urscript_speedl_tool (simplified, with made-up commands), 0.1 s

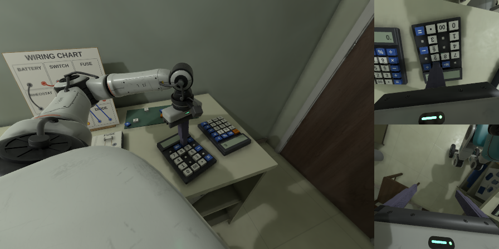R 444 113 -240, 0 100 0, -66 0 75, 128. L -14 397 372, 0 100 1, -80 1 -60, 0. Base. Head 49 40. Camera 437, 0 64 77, 100 0 0

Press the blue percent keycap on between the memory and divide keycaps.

right: speedl(in_tool([0.000, 0.000, 0.000, 0.00, 0.00, 0.00]), a=5)
right: rq_move(0)
left: speedl(in_tool([0.000, -0.001, -0.009, 0.00, 0.00, 0.00]), a=5)
left: rq_move(255)
set_base([0.000, 0.000, 0.00])
set_head([0.00, 0.00])
